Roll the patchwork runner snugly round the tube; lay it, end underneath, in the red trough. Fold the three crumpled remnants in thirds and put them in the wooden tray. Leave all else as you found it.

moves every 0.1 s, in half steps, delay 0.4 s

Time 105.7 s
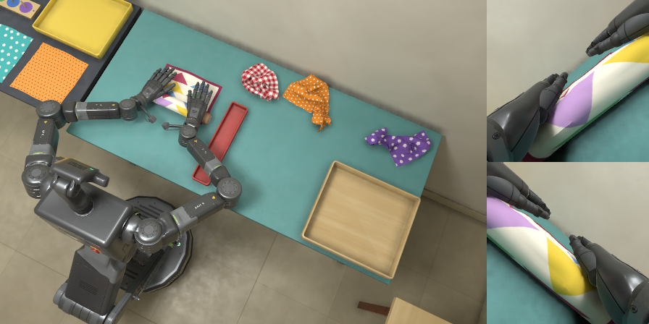C573 R449906439511586550519449584029t551605574i527643597m504654602r483645598l460623585e485865330 L412906456532586541449552431029t555396574i527357596m504347602r482355598l460377585e305870411

L483486464
L479492455
L476494448
L475496446e478502495
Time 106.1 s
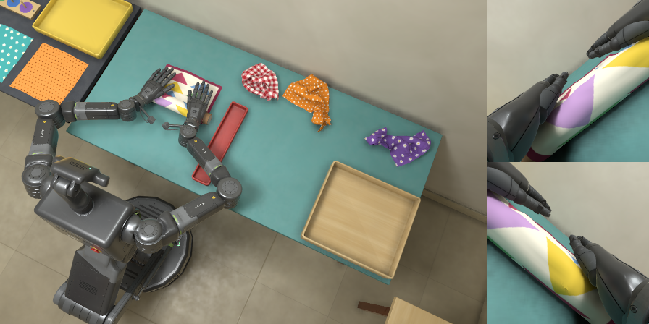C573 R449906439511586550519449584029t551605574i527643597m504654602r483645598l460623585e485865330 L411904454531586541449552432029t556396574i527357596m504347602r482355598l460377585e304869411

L474496447e480500496
Rt500500499 L477498449e482502495
L481502456e486506492
L484506466
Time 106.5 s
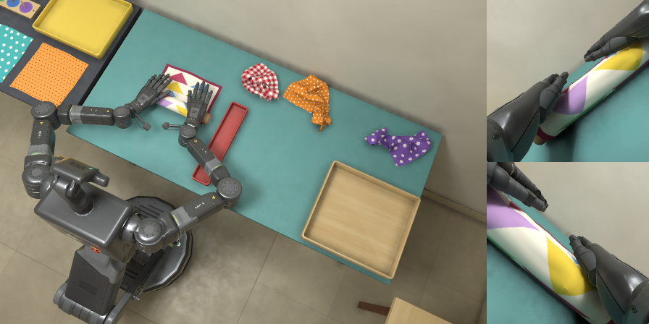C573 R449906439511586550519449584029t551605574i527643597m504654602r483645598l460623585e485865330 L407902446532585541449552432029t556396574i527357596m504347602r482355598l460377585e300870410

Rt499501500 L488508476
L493510483
L495510488
Rt501499501 L496508491501500503500
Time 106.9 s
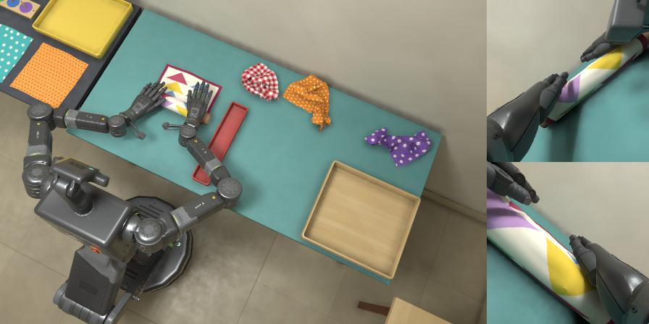C573 R449906439511586550519449584029t551605573i527643597m504654602r483645598l460623585e485865330 L403902436532585541449552432029t556396574i527357596m504347602r482355598l460377585e296871409

L497506494
hold
hold
hold
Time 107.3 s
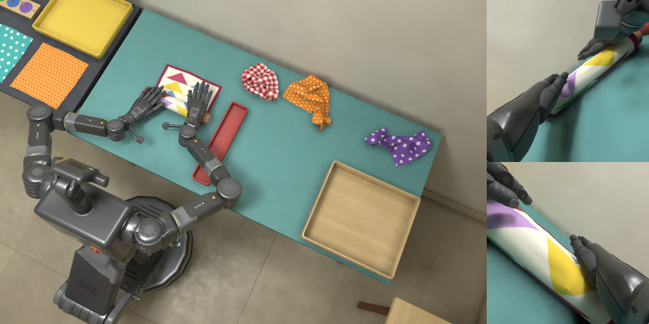C573 R449906439511586550519449584028t550606574i527643597m504654602r483645598l460623585e485865330 L402905433531586541449552432029t556396574i527357596m504347602r482355598l460377585e295873408

hold
L500500500
L500502500499500497500
L500504500
hold
L500500500
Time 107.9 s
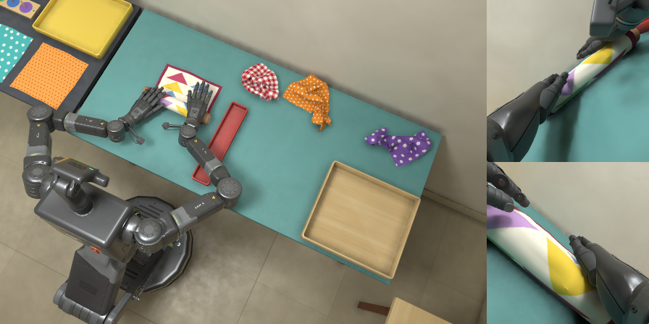C573 R449906439511586550519449584029t551605575i527643597m504654602r483645598l460623585e485865330 L401905433530586542448551432029t556396574i527357596m504347602r482355598l460377585e295873408

Rt500500499
L499500497
L499500497
hold
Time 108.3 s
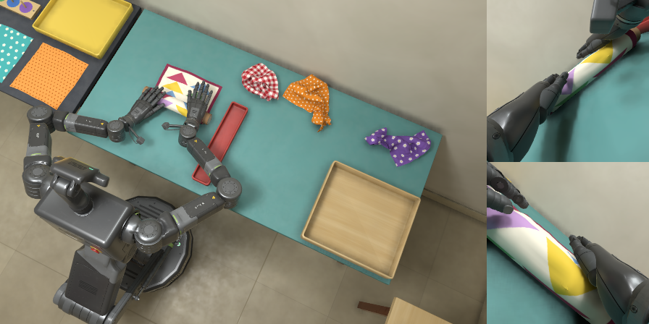C573 R449906439511586550519449584029t551605574i527643597m504654602r483645598l460623585e485865330 L401906433531586541449552431029t556396574i527357596m504347602r482355598l460377585e295874407

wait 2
R499494497
R497490496t500500501
R495484493
R494482486t503500501
R489484474
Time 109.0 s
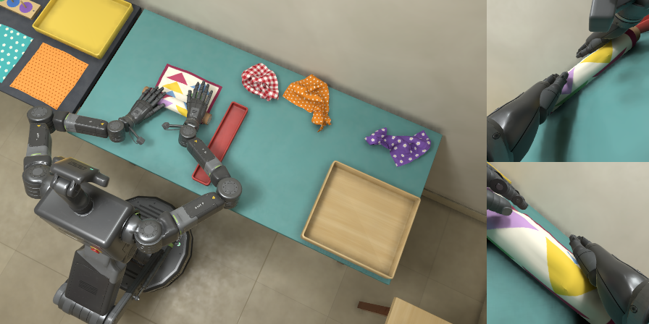C573 R449906439511586550519449584029t551605574i527643597m504654602r483645598l460623585e485865330 L401907433531586541449552431029t556396574i527357596m504347602r482355598l460377585e295874407

R485488465t503499500
R479492455
R476494448e510500481
R475496446t501500500e510500481
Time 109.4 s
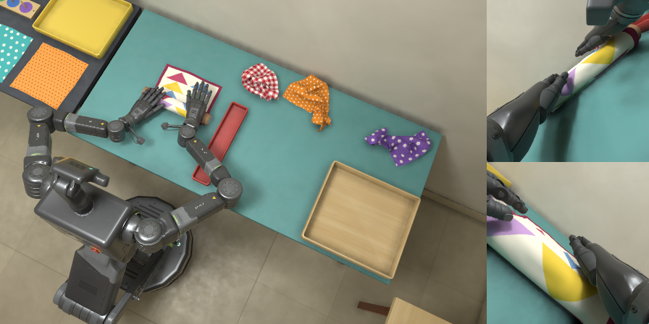C573 R449904437511586550519449584029t552605574i527643597m504654602r483645598l460623585e485864329 L401907433531586541449552431029t556396574i527357596m504347602r482355598l460377585e295874407

R476496448e510500481
R476498451
R480500457
R484506466t501500500
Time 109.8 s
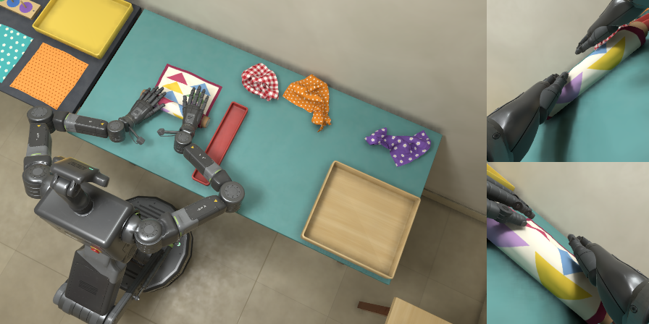C573 R445902429511586550519448584030t555604574i527643597m504654602r483645598l460623585e487864325 L401907433531586541449552432029t556396574i527357596m504347602r482355598l460377585e295874407

R490508476
R492510485t499500500
R495510488t497501500
R496508491
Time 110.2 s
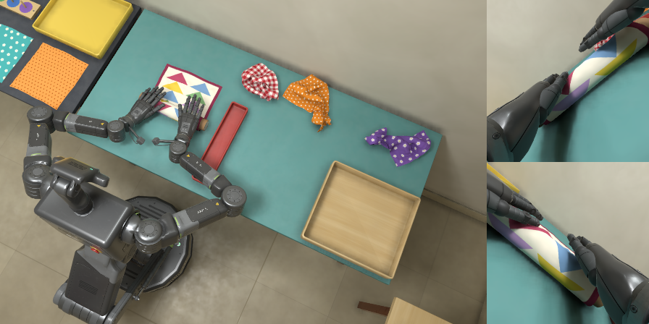C573 R440902420511586550519448583030t556604575i527643597m504654602r483645598l460623585e489865322 L401907433531586541449552432029t556396574i527357596m504347602r482355598l460377585e295874407

R497504494t499501500
Rt501500500
R499500497
Rt501500500
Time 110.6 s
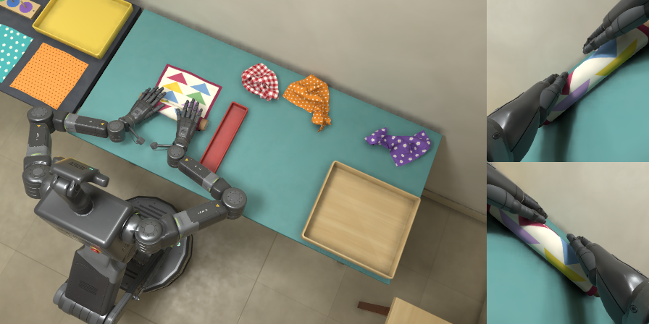C573 R439904416511586550519449584030t556604574i527643597m504654602r483645598l460623585e489867320 L401907433531586541449552431029t556396574i527357596m504347602r482355598l460377585e295874407

Rt502499500
Rt499500500
R498498499
R498502499t499500500
hold
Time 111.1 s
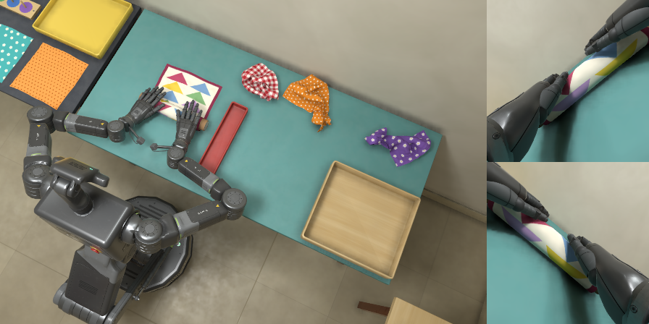C573 R439905416511586550519449584030t556604574i527643597m504654602r483645598l460623585e489868320 L401907433531586541449552431029t556396574i527357596m504347602r482355598l460377585e295874407

R499500497
hold
hold
hold
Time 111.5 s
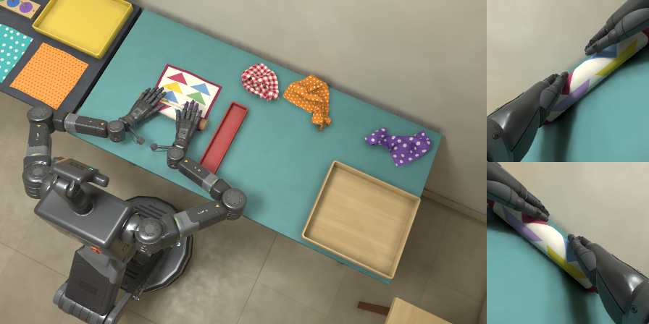C573 R438906416511586550519449584030t555604574i527643597m504654602r483645598l460623585e489868320 L401907433531586541449552431029t556396574i527357596m504347602r482355598l460377585e295874407

R498500499
hold
hold
R501498498
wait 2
R500498500 L500500500
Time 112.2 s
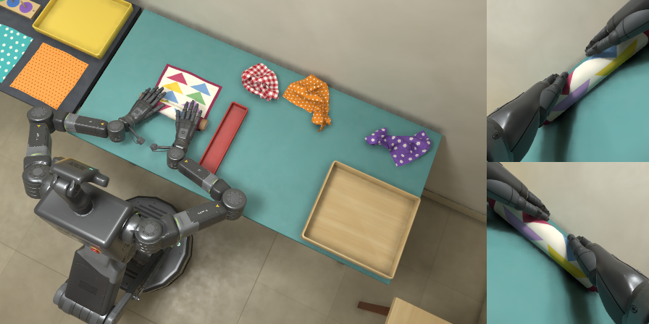C573 R438906416511586550519449584030t555604574i527643597m504654602r483645598l460623585e489868320 L401907433531586541449552431029t556396574i527357596m504347602r482355598l460377585e295874407

R501498503 L501500503
R503498506 L503502506
R505500512 L505502512
R506500514 L506502514
R506498514 L506500514
R507498513 L507500513
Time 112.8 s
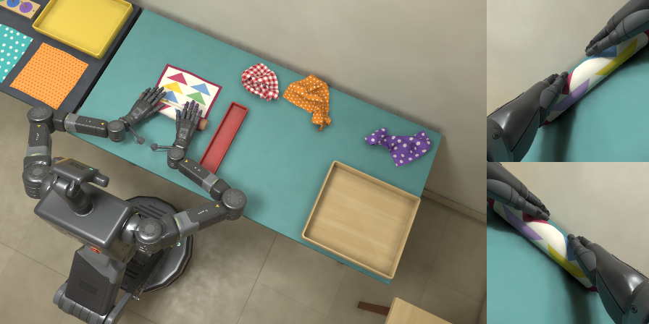C573 R439906416511586550519449584030t555604574i527643597m504654602r483645598l460623585e489868320 L402907434532585541449552432029t556396574i527357596m504347602r482355598l460377585e295874407

R507498513 L507500513
R506498514 L507500513t500501502
R508498515 L508500515t500501502
R506498514 L508502515
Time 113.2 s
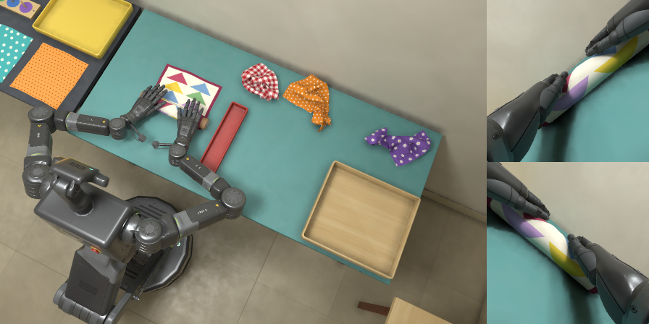C573 R440906419512586550519449584030t555604574i527643597m504654602r483645598l460623585e488868321 L403907437532585541449552432029t556396573i527357596m504347602r482355598l460377585e296874407

R506498514 L506502514t501501502
R506498514 L506502514t499501502
R509500514 L506502514
R509500514 L506502514
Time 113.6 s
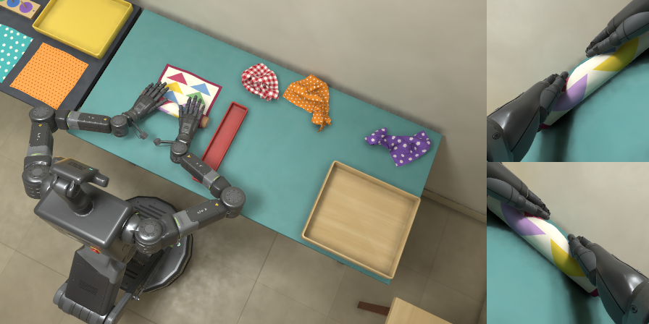C573 R441906422511586550519449584030t555604574i527643597m504654602r483645598l460623585e488868322 L405907440532585541449552432029t556396574i527357596m504347602r482355598l460377585e297874408

R507500513 L506502514t500501502
R506500514 L506502514t500501501
R506500514 L506502514
R506500514 L506502514
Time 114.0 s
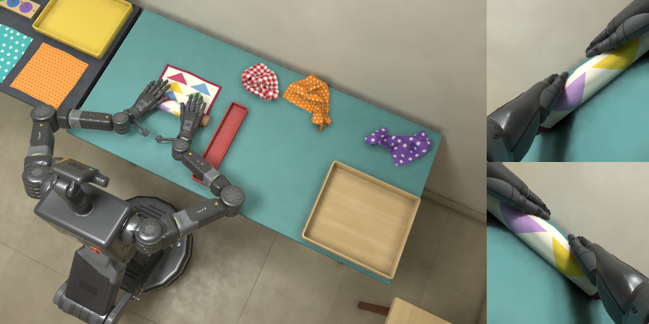C573 R443906425511586550519449584030t556604574i527643597m504654602r483645598l460623585e487868323 L406907443532585541449552432029t555396574i527357596m504347602r482355598l460377585e298873408

R506498514 L507502513t502501501
R506498514 L507502513
R508500515 L507500513
R508498515501500498500 L506500514t501501501
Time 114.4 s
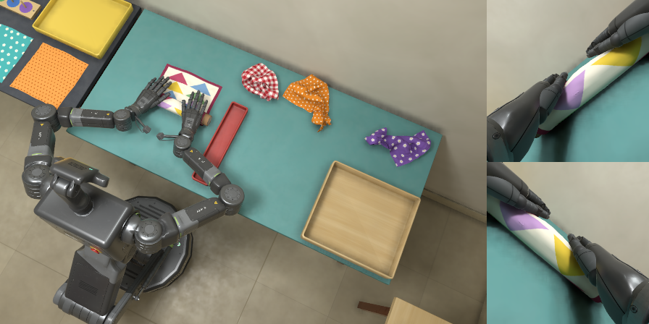C573 R444907428511586550519449584030t555604574i527643597m504654602r483645598l460623585e487868324 L407907446532585541449552431029t554396574i527357596m504347602r482355598l460377585e300873409

R507498513 L506502514t501501501
R507498513 L506502514
R506500514 L506500514t500501501
R506500514 L506500514
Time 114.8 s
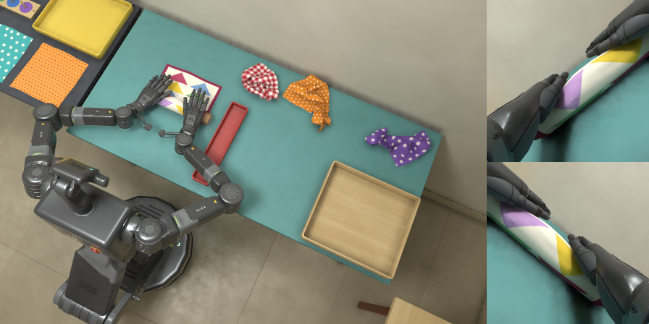C573 R446906431511586550519449584030t555604574i527643597m504654602r483645598l460623585e486868325 L409906449532586541449552431029t556396575i527357596m504347602r482355598l460377585e301873409

R508498515 L506502514t499500500
R508500515t499500500 L509502514
R508500515 L509502514t500500499
R508500515t498500500 L509502514
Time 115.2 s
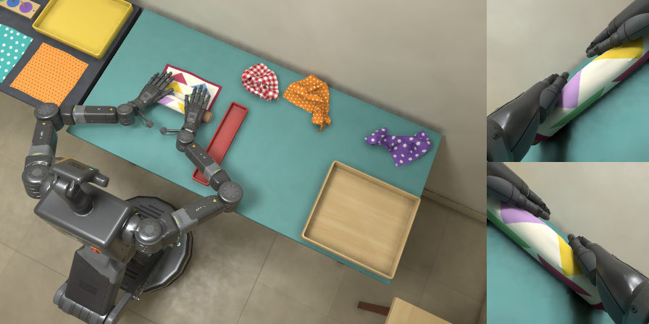C573 R447906434512586550519448583030t555604574i527643597m504654602r483645598l460623585e485868327 L410906452532586541449552431030t556397575i527357596m504347602r482355598l460377585e303872410

R506502514t498501500 L509502514t501500500
R506502514t497501500 L509502514
R506500514t499500500 L507502513t501500500
R508500515 L506502514
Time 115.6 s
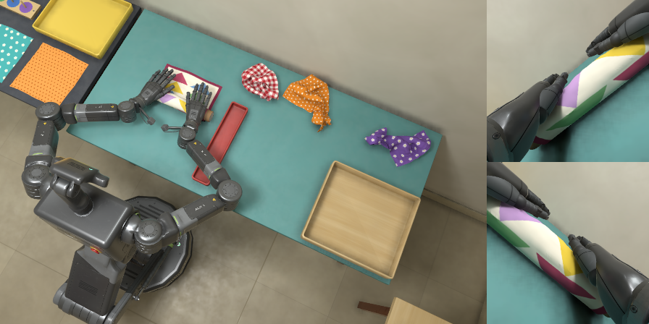C573 R449906437511586550519448583030t553604574i527643597m504654602r483645598l460623585e485867328 L411906455532586541449552431029t554396575i527357596m504347602r482355598l460377585e304872410

R508500515t499500500 L506502514
R506500514t501500500 L506502514
R506498514 L506502514
R506498514 L506502514
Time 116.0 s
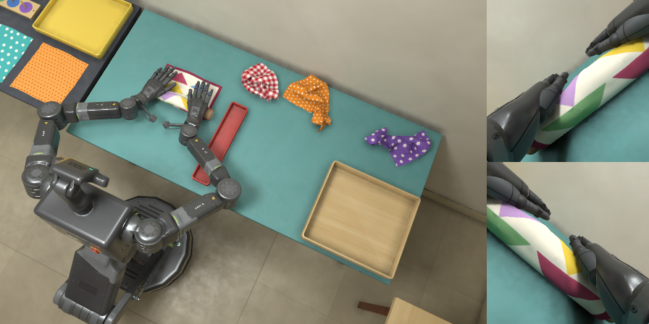C573 R450906440511586550519449584029t550605574i527643597m504654602r483645598l460623585e484867330 L413906458532586541449552431029t556396575i527357596m504347602r482355598l460377585e306872411

R507498513 L506502514
R507498513t499500500 L506502514
R506498514 L506500514
R508498515 L506500514t500499499
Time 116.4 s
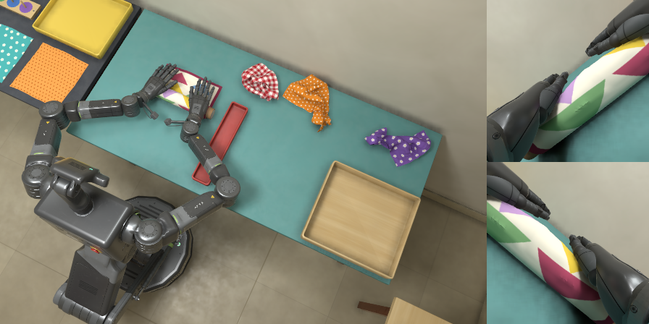C573 R451905444511586550519449584029t551605574i527643597m504654602r483645598l460623585e483867331 L414906461531586541449552431029t556396575i527357596m504347602r482355598l460377585e308871411

R506498514t501500500 L506502514
R506498514 L506500514
R506498514 L506500514
R507498513t499500501 L506500514t500501501
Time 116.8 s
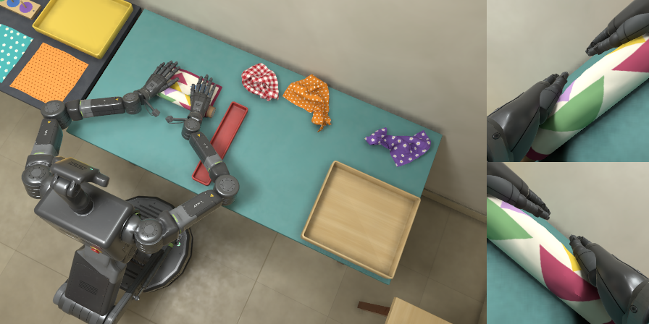C573 R453905447511586550519449584029t550605574i527643597m504654602r483645598l460623585e482866333 L416905464531586541449551431029t556396574i527357596m504347602r482355598l460377585e310871412

R507498513 L506500514
R506498514t500500501 L506500514t500500501
R506498514t501500500 L507502513
R506498514 L506500514
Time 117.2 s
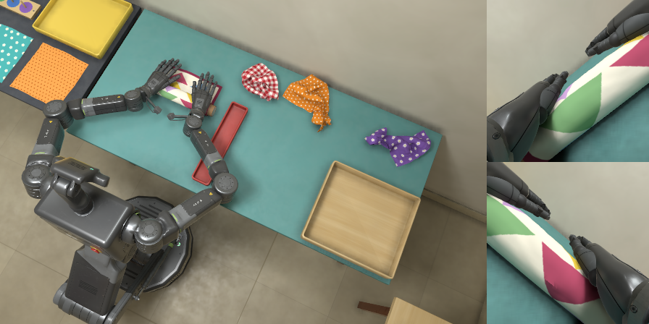C573 R454905450512586550519449584029t551605574i527643597m504654602r483645598l460623585e481866335 L417906467531586541449551431029t556396573i527357596m504347602r482355598l460377585e312870412

R507500513 L506500514t500501500
R508500515 L506500514t499500500
R506498514t501500499 L507500513
R507498513 L507500513
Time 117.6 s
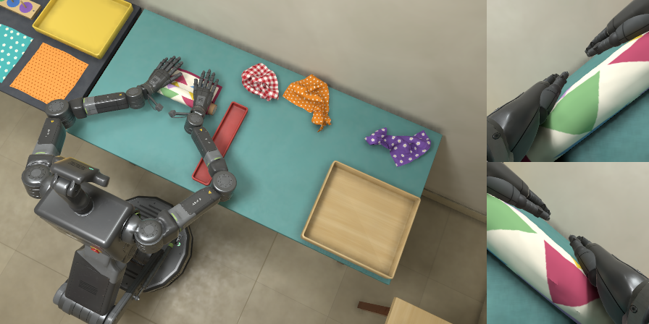C573 R456905453512586550519448584029t551605575i527643597m504654602r483645598l460623585e479866337 L419906470531586541449551431029t556396574i527357596m504347602r482355598l460377585e314870412

R506500510 L505500512
R504498509 L504500509
R503498506 L503500506
R503498504t499500500 Lt501500500
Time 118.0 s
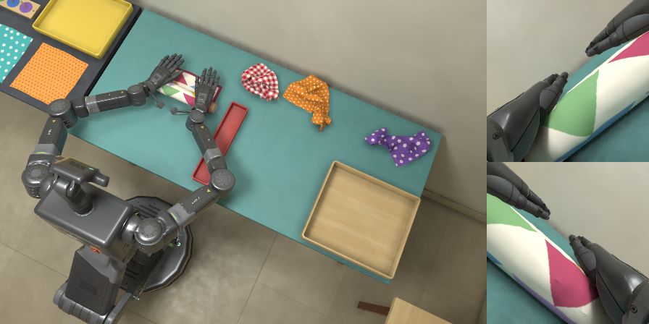C573 R457905456512586550519449584029t552605574i527643597m504654602r483645598l460623585e478865339 L420906473531586541449551431029t555396574i527357596m504347602r482355598l460377585e316870413

hold
hold
hold
Rt499500500 L499494497500500500500
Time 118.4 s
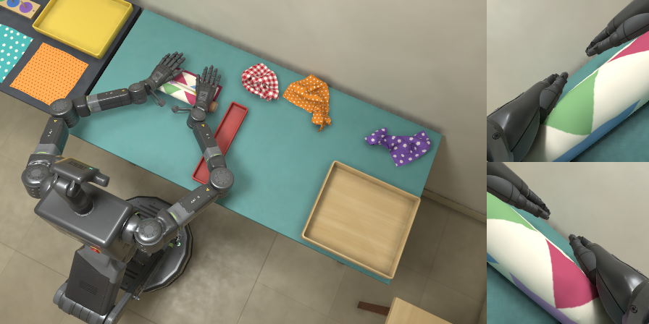C573 R458906458512586550519449584029t552605574i527643597m504654602r483645598l460623585e477865340 L421906475531586541449551431029t555396574i527357596m504347602r482355598l460377585e318869413

L497490496
Rt499500501 L496484491t499500500
Rt501500501 L492480482
L485480469
L480486457
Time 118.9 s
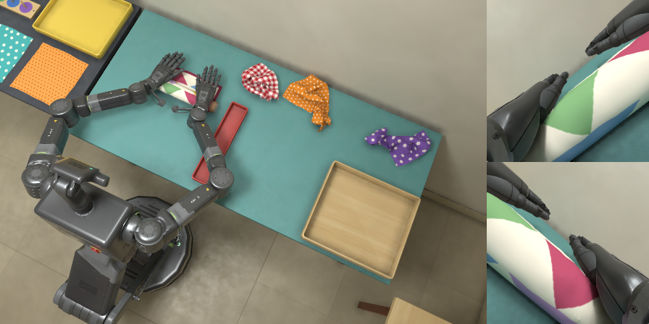C573 R458906458512586550519448584029t551605574i527643597m504654602r483645598l460623585e477865340 L421906475531586541449551431029t556396574i527357596m504347602r482355598l460377585e318869413

L476492447
L473496440
Rt501499500 L471498437e463506494
L471498439e464504495
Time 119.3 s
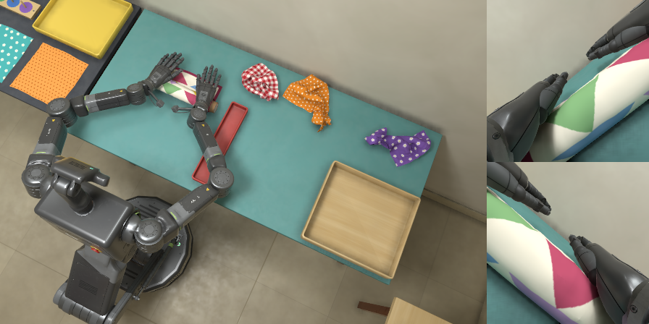C573 R458905458512586550519448584029t551605575i527643597m504654602r483645598l460623585e477865340 L419903472531586541449551431029t555396574i527357596m504347602r482355598l460377585e315868413

Rt502499499 L474498443e470504493
Rt501500499 L476500448e474508493
Rt499501499 L482504458e480508494
Rt499501500 L487510470e488510493
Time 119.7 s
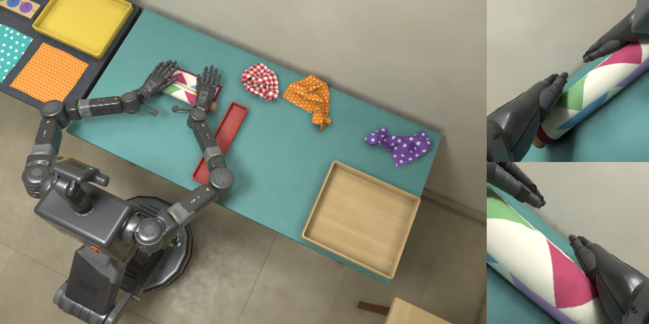C573 R458905458512586550519448584029t552605575i527643597m504654602r483645598l460623585e477865340 L414902461531586541449552431029t555396574i527357596m504347602r482355598l460377585e308871411

Rt500500501 L493510480502500501500e494508494
Rt502499501 L494510486
Rt502499500 L496510491
Rt502499500 L498506495
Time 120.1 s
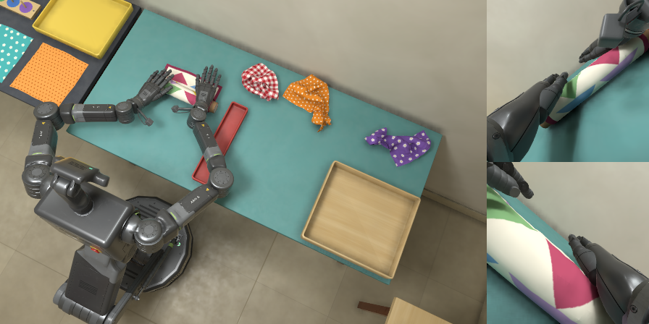C573 R458906458512586550519448584029t553605574i527643597m504654602r483645598l460623585e477865340 L409902451531586541449552431029t555396574i527357596m504347602r482355598l460377585e302872410

Rt502499500
hold
hold
Rt499500500 L499500497
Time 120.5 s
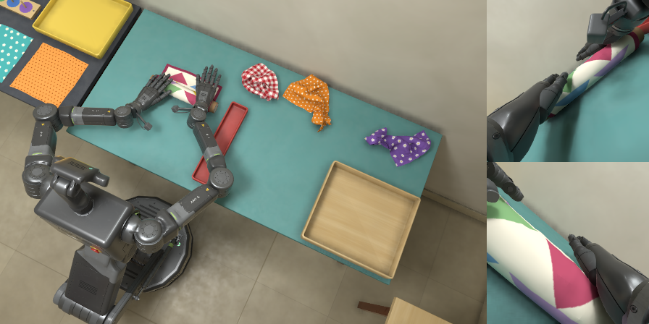C573 R458906458512586550519448584029t554604575i527643597m504654602r483645598l460623585e477865340 L408905448531586542449552432029t555396574i527357596m504347602r482355598l460377585e301873409

Rt498501499 L499504497
Rt497501499 L499508497
Rt496502500 L499510497
Rt498501500 L499508497
L499504497
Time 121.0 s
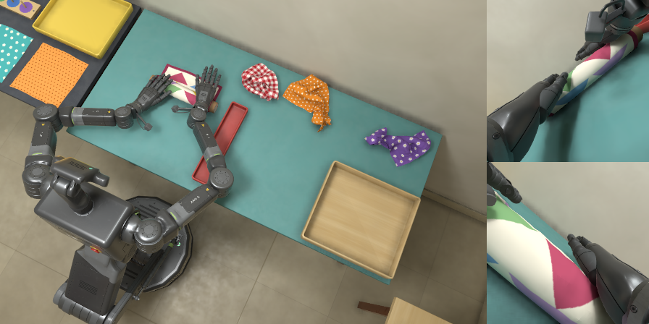C573 R458905458512586550519448584030t555603574i527643597m504654602r483645598l460623585e477865340 L408905448531586542449552432029t555396574i527357596m504347602r482355598l460377585e301874409

L501502498
L501502498l500500501
hold
L498502499l500501502
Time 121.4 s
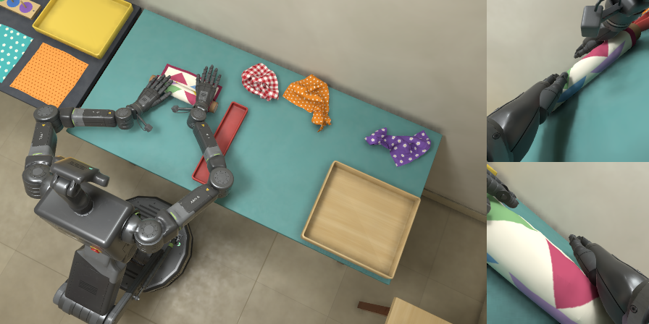C573 R458906458512586550519448584028t552605574i527643597m504654602r483645598l460623585e477865340 L408907448531586542449552432029t555396574i527357596m504347602r482355598l460377585e301875408

hold
hold
Rt500500501 Ll500501502
hold
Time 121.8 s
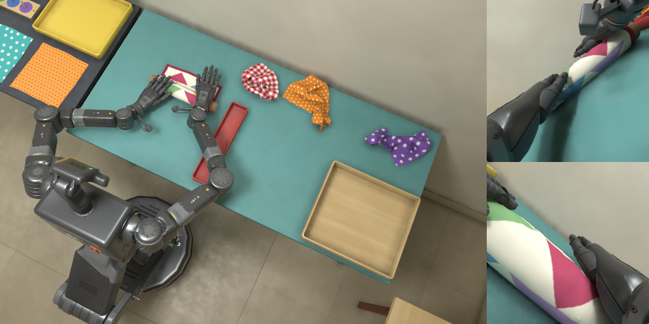C573 R458906458512586550519448584028t551605574i527643597m504654602r483645598l460623585e477865340 L408908448531585542449552432029t555396574i527357596m504347602r482355598l460376584e301875408

hold
L501502498
Rt500499500 Ll500502501
Rt501499500 Ll500502501
Ll500502501
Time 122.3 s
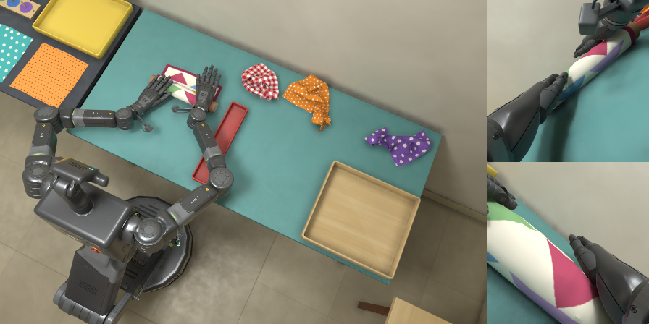C573 R458906458512586550519448584029t552605575i527643597m504654602r483645598l460623585e477865340 L408908448531585542449552432029t555396574i527357596m504347602r482355598l460376584e301875408

Ll500501500
R499494497t499501500 Ll500501499
R497488496t498501499 Ll500500498
R494482490t499501499 Ll500499497
R492480482t503499500 L499504497l499498496
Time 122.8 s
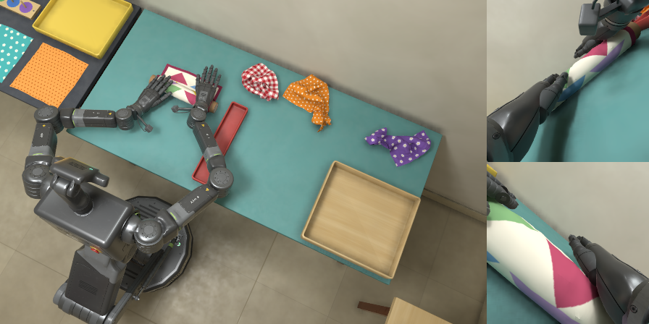C573 R458905458512586550519448584029t552604575i527643597m504654602r483645598l460623585e477865340 L408908448531585543449553432029t555396574i527357596m504347602r482355598l460377585e301876408

R487484468t504499500 Ll499498495
R481488456t503499500 Ll499498494
R475494446 Ll500498494
R473494440t501500500e521502468 Ll500500499
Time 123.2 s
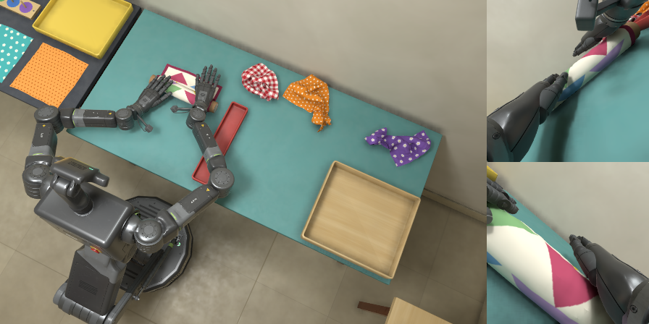C573 R457904457512586550519448583028t551605574i527643597m504654602r483645598l460623585e477865340 L408908448531585543449553432029t555396574i527357596m504347602r482355598l460376584e301876408

R471496437e521502468 Li500501502l501504506
R471496437e519504469 Ll501505508
R472500442e515508472 Li500502502l501503505
R477502449t501500500e511506476
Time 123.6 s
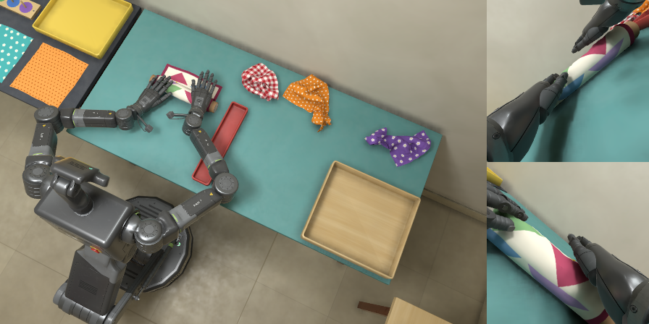C573 R453902448512585551519448583030t555604574i527643597m504654602r483645598l460623585e481865335 L408909448531585542449552432030t555396574i527356595m504347602r482355598l459373578e301876408

R481508460 Li500502502l501502503
R487510470t499500500
R490512481t497501500 Ll501503503
R494512486 Ll501503504
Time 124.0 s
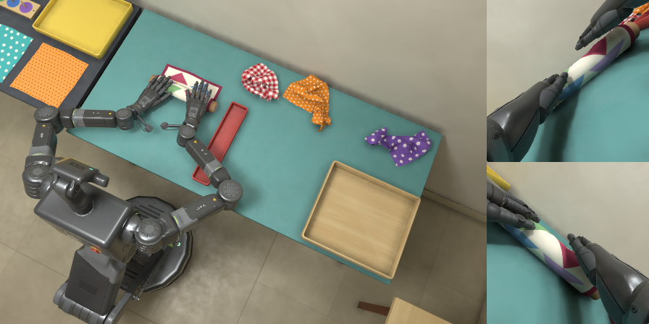C573 R448901436512585551519448583030t556604574i527643597m504654602r483645598l460623585e485866328 L408908448531585542449552432029t555396574i527356597m504347602r482355598l460376583e301876408

R496508491t499500500
R498504495
R499502497 L499502497497502501500i500500501l501504504
hold
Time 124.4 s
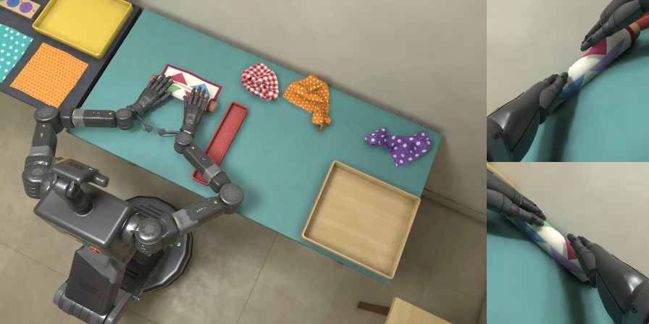C573 R446904431512585551519448583029t555604574i527643597m504654602r483645598l460623585e486868325 L408908448531585542449552432029t555396574i527357597m504347602r482355598l460376584e301875408

hold
Li499501501
Ll500503504
R499500497
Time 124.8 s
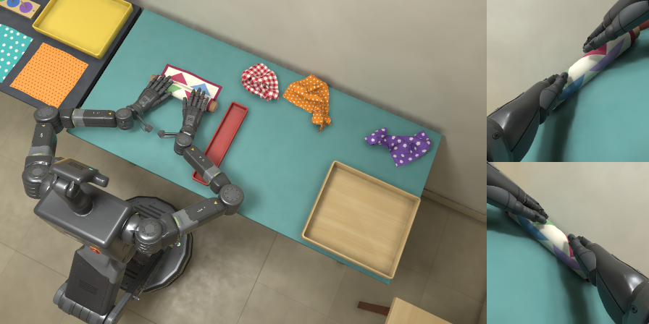C573 R445905430512586550519448583030t555604574i527643597m504654602r483645598l460623585e486869324 L408908448531585542448552432029t555396574i527356597m504347602r482355598l460377584e301875408

R499504497 Li500501500
Li500501499l501503503
R500504500499500502500 Li500501499
Li500501499
Li500501498
R498498499 Li500500497
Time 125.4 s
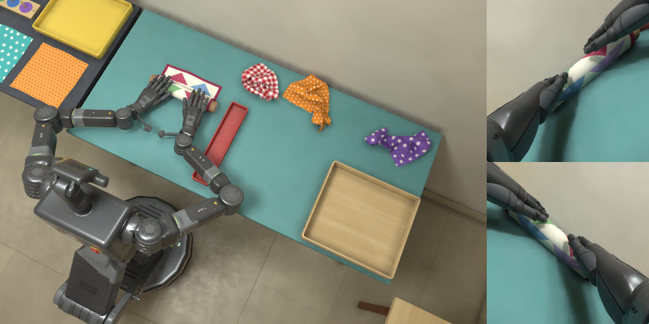C573 R445906430512586550519448583030t555604574i527643597m504654602r483645598l460623585e486870324 L408908448531585542448552432029t555396574i526356597m504347602r482355598l460377586e301875408

R499500497 Li500499495
Li500498499
Li500498500l501503504
R498498499 Li500500502
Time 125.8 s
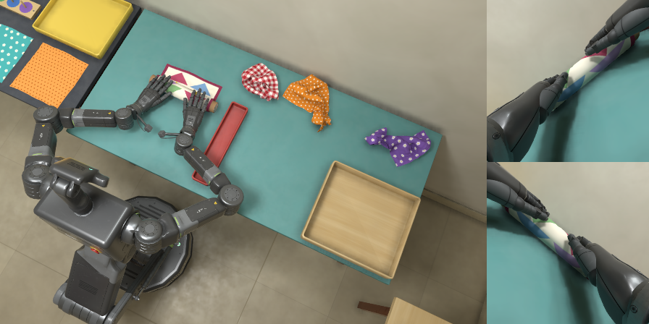C573 R445907430511586550519449584030t555604574i527643597m504654602r483645598l460623585e486870324 L408908448531585542448552432029t555396574i527357597m504347602r482355598l460377585e301875408

R498500499 Li500502502
Li500502502l501504505
R500500500
Ll501505505
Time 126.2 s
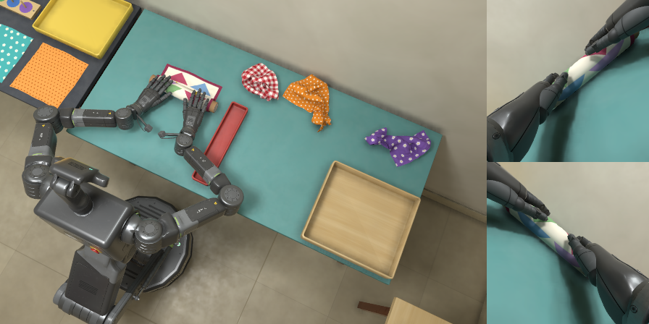C573 R445907430511586550519449584030t555604574i527643597m504654602r483645598l460623585e486870324 L408908448531585542448552432030t555396574i527355594m504347602r482355598l460376584e301875408

Ll501504504
Ll501505504
hold
Ll501504505
